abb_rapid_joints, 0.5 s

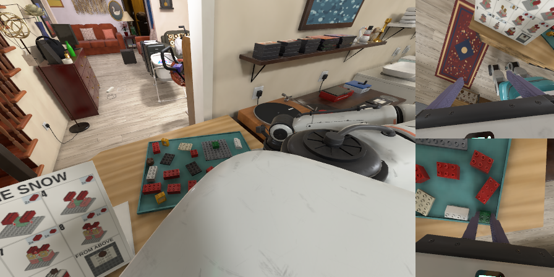R joints 80 139 -111 138 74 -66 51, 101 -475 25, 0 0 -100, -77 -63 0, 30. L joints -2 128 44 120 -37 99 -129, 269 258 382, 0 0 -100, 0 -100 0, 128. Torso joints 376. Base. Head -60 40. Camera 112 -74 534, 38 -66 -65, -87 -50 0
T_ROB_R: MoveAbsJ [80.5,139.2,-111.4,137.6,73.8,-66.4,51.3], vmax, fine, tool0;
T_ROB_R: g_MoveTo 30.3;
T_ROB_L: MoveAbsJ [-2.4,127.6,44.4,119.8,-37.0,98.7,-129.4], vmax, fine, tool0;
T_ROB_L: g_MoveTo 128.0;
Set_torso [375.9];
Set_base [0.0,0.0,0.0];
Set_head [-60.2,40.2];

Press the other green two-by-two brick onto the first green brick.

T_ROB_R: MoveAbsJ [79.6,137.7,-103.7,137.4,79.8,-70.6,51.3], vmax, fine, tool0;
T_ROB_R: g_MoveTo 20.3;
T_ROB_L: MoveAbsJ [-2.5,127.7,44.4,119.7,-37.0,98.6,-129.4], vmax, fine, tool0;
Set_base [-0.2,0.0,0.0];
Set_head [-60.1,40.2];
